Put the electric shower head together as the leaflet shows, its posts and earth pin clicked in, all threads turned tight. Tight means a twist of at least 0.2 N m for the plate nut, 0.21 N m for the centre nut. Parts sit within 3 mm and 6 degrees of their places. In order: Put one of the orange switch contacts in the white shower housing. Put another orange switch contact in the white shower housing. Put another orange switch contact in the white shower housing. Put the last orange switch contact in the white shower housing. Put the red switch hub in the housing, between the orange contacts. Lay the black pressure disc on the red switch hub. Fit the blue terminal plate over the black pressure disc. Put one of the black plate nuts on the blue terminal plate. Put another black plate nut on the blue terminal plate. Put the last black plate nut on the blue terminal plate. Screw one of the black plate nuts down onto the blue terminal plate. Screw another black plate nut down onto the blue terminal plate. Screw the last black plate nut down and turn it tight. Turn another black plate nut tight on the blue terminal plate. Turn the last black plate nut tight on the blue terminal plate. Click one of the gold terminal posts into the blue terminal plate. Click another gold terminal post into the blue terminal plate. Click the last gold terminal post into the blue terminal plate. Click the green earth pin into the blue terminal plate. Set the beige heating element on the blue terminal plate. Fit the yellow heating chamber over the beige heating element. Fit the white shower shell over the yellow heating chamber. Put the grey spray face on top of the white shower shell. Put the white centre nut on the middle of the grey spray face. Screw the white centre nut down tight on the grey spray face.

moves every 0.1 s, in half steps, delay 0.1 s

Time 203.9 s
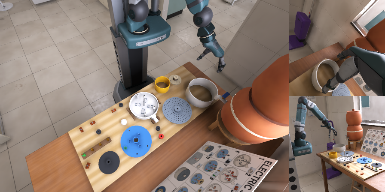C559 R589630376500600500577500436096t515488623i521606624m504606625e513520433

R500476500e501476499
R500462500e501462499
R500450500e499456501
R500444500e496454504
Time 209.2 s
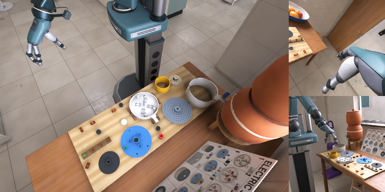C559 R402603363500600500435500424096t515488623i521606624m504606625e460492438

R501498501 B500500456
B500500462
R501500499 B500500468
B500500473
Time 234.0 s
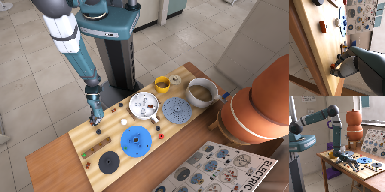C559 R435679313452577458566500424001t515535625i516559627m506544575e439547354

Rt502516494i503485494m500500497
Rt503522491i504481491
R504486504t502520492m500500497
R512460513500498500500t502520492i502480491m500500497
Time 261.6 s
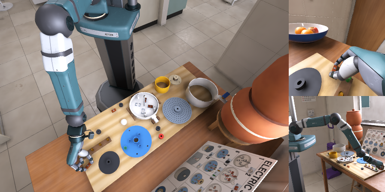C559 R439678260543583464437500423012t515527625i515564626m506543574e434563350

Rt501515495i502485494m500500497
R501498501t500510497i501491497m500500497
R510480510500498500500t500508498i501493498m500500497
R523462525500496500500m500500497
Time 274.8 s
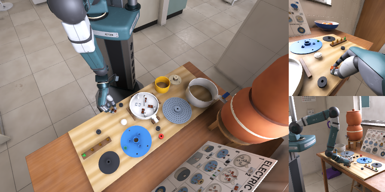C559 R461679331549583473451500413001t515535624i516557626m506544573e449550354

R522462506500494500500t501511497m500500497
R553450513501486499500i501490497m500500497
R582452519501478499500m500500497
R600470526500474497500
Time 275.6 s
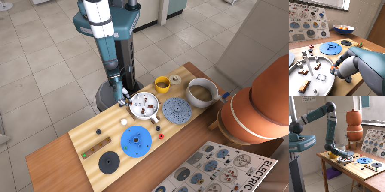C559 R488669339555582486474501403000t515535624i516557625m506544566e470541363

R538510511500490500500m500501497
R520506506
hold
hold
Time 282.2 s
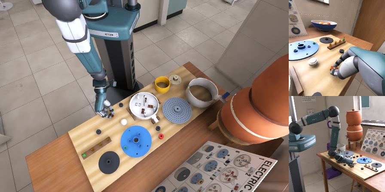C559 R458678324547583472449500414001t515534624i516556625m506544572e446549354

R528458512500492500500i500496499m500500497
R559452527500484500500m500500497
R588456540499476499500m500500497
R606474548500472497500t501505498i501495498
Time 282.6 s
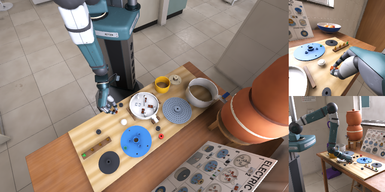C559 R469669329550583477458500409002t515533624i516557626m506544568e454540358

R612492548501470499500t501506498i501494498m500500498
R602508543501472499500t501507498i501493498m500500498
R585516537500476497500t501508498m500500497
R563516528500484497500t501509498i502491497
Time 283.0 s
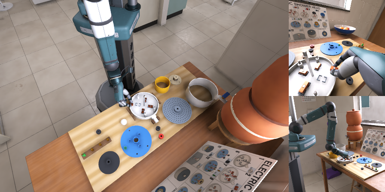C559 R489670338554583487476500403001t515534624i516556626m506544565e469541362

R543512519501488499500t501510497i502490496m500501498
R524506510t501507498i501493497
Rt500504499i500497499
Rm500500502
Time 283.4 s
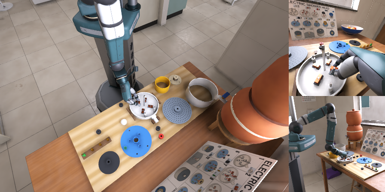C559 R495672341555583490481501402002t515534624i516557625m507545563e474542364

Rm500499502
Ri501495498m500499502
hold
hold
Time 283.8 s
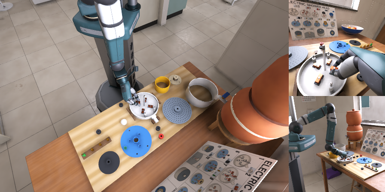C559 R495672341555583490481501402001t515534624i516557625m507544566e474542364

hold
R500516497502504496500
R500532494502506493500
R500532497503506494500
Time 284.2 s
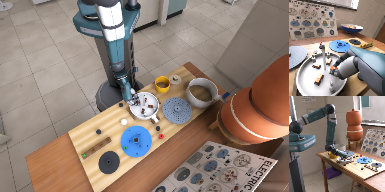C559 R495675340557581490479502402002t515534624i516557625m507544566e474546362

R499520499
hold
R499506501t501506499m500500501
R500504500t501507498i501494498m500501500
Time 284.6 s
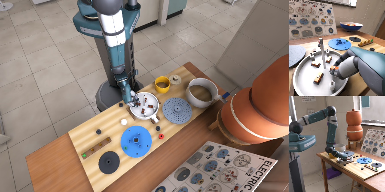C559 R495677340558581489478503403001t516534624i516557625m507544566e474549362

Rt501508498i501493498m500501499
Ri501492498m500501497
Rt500509497i501491497
hold
R499502499m500500499
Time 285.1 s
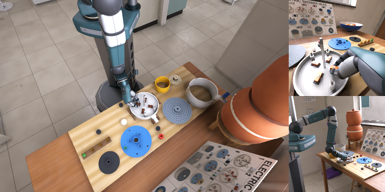C559 R495677340558581490478503403002t516534624i516556625m507545563e475549362

Rt500508498i501492498
R501502499i501493498
R503502500t500508498
R501502501
R498502504
R496502501
R494502500
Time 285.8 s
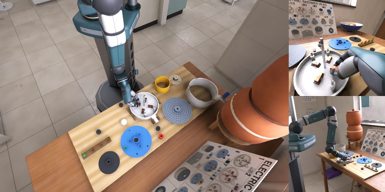C559 R495677340558581490478503403002t516534624i516556626m507545563e475549362

R497502497
R500502494t500507498
R502500496i500494498
R501500501
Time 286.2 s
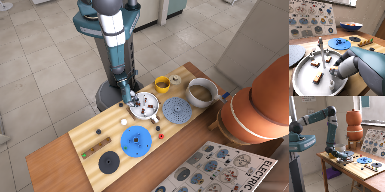C559 R495677340558581489478503403002t516533624i516556625m507545563e474549362

hold
Rt501508497i501494498
Rt501506499i501496499
Rt500504499i500498499m500499502
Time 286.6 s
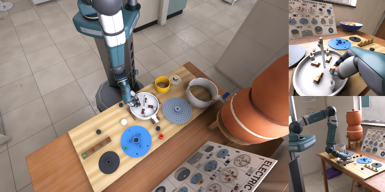C559 R495677340558581490478503403002t516534624i516556625m507545563e474549362

Ri500497499m500499503
Rm500499504
R501502499
hold
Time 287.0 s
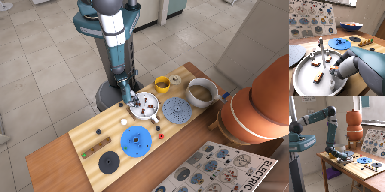C559 R495677340558581490478503403001t516534624i516557626m507544566e474549362

R504502499
R503502503
R500500506t501505499i501495499
R496502501t501506498i501494498m500500499
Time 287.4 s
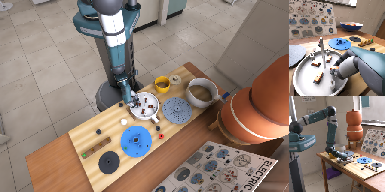C559 R495677340558581490478503402001t515534624i516558626m507544567e475549362

R493502498i501492497m500500498
R497502494i501493498
R502500493m500501498
R507500496i500496499
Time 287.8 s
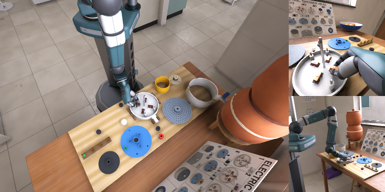C559 R495677340558581489478503403001t516533624i516556625m507544566e474549362

R508500500i501495498
R503500503i501496499
R497502503i501494498
Rt501507499i501493498
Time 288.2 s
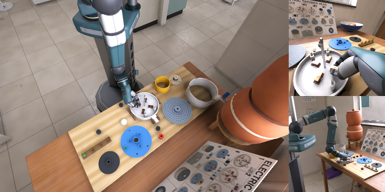C559 R495677340558581490478503403002t516534624i516557626m507545565e474549362

Rt501507498m500500499
hold
Rm500500499
Rm500500499
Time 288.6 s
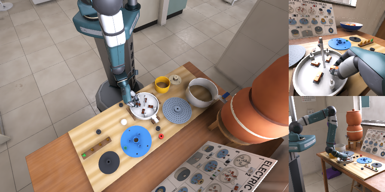C559 R495677340558581490478503403001t516534624i516557626m507545564e474549362

hold
R500500500
R500492500
R500484500
R500486500t500504499i501495498
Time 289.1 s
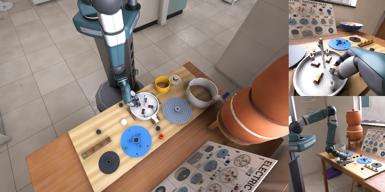C559 R495676340558581490478503403001t516534624i516557626m507545563e474547362

Rt500503500i501496499m500499502
Rm500499503
Rt500504499i500497499m500499503
Rm500500503
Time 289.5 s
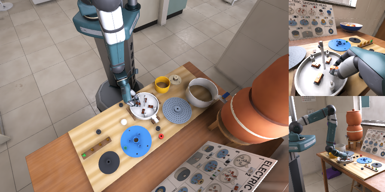C559 R495675340558581490478503403002t516534624i516557626m507544566e474546362

hold
hold
R500512500
R500520500500502497500
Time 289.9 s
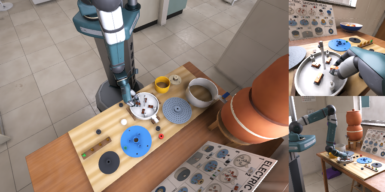C559 R495676340558581490478503403002t515534624i516558626m507544568e474547362

R500516500
hold
hold
R499502499t501505499i501495499
Rt501506498i501494498m500500499
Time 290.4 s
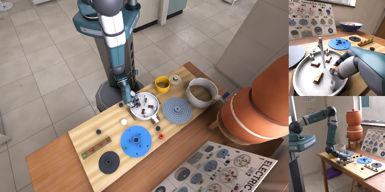C559 R495677340559580489477503403002t515534624i516557625m507544568e474549361

R497502500t501507498i501494498m500500498
R497502503t500508498i501493498m500500497
R500500503m500500497
R503500503
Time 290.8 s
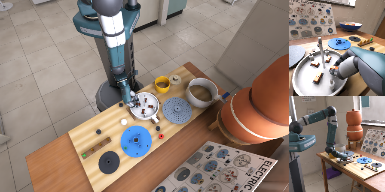C559 R495677340559580489477503403001t516534624i516557626m507544565e474549361

R503502500m500501498
R503502497
R502502496
R499502496
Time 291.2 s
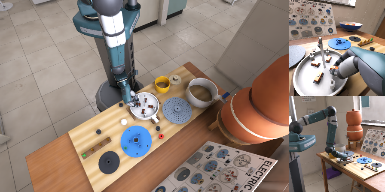C559 R495677340559580489477504403001t515534624i516557626m507545563e475549362

R499502499
R499502501
hold
hold
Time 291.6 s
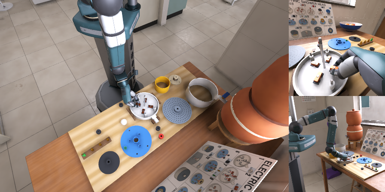C559 R495677340559580489477503403002t516534624i516556626m507545563e474549362

hold
R499502501
R496502501
R498502504
R504500504
R506500500
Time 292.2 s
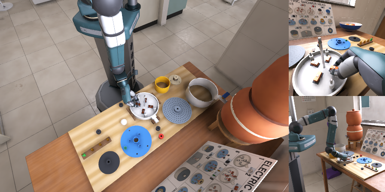C559 R495677340559580489477503403002t516534624i516557626m507545563e475549362

R506502494
R502502493
R497502494
R494502500500502500500
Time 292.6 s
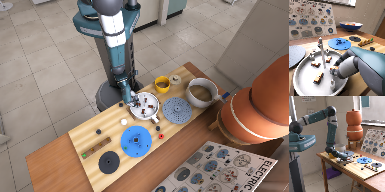C559 R495677340559580489477504403002t515534624i516556626m507545563e474549362

R493502504
R497502503500500500500
R503500500
R506500500501498501500
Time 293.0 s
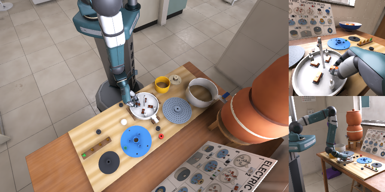C559 R495677340559580489476504403002t516534624i516556626m507545563e474549361

hold
Rt501507498i500495498
R500502500m500499501
hold
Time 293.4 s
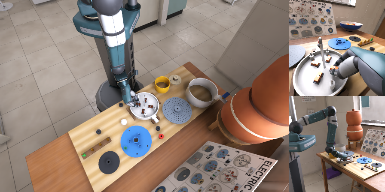C559 R495677340558581490477504403002t515534624i516557626m507545563e474549362

Rt501508498i501493498
R500500500m500500499
R500494500
R500488500
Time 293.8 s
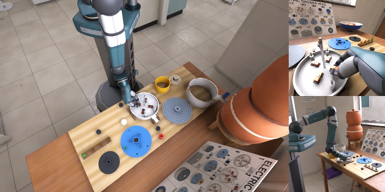C559 R495677340558581490477504403001t516534624i516557626m507545563e474548362

R500488500t501505498i501495498
Rt501503499i501496499m500500502
Rm499500503
Rm499499504
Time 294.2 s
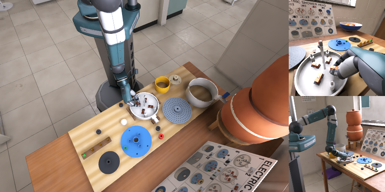C559 R495675340558581490477504403002t516534624i516557626m507544564e474547362

Rt500503499i500496499
hold
hold
R485480493500504500500
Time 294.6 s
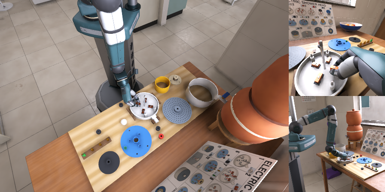C559 R495675340558581490477504403001t516534624i516557626m506544567e474547362

R464464485499510501500
R429464471497516503500
R401476459498524504500
R385494452500528506500
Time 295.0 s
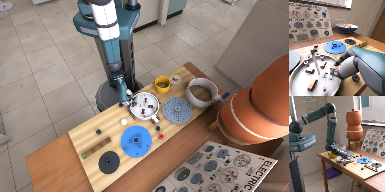C559 R485669335556581484469502405001t516534624i516557626m506544567e463540361

R385514452500528506500
R399534458498524504500t500505499i501495499
R419546467498518504500t500506498i501495498
R447546479498510504500t500507498i501494497m500501499
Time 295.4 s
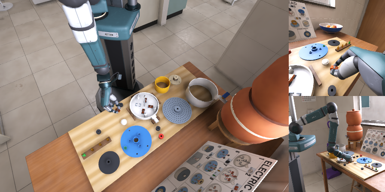C559 R464673326550583474452501412001t516534624i516557626m506544567e449545355

R471538489500506503500i501493497m500501498
R486522497t501507498m500500497
Rt500504499i501494498m500500498
hold
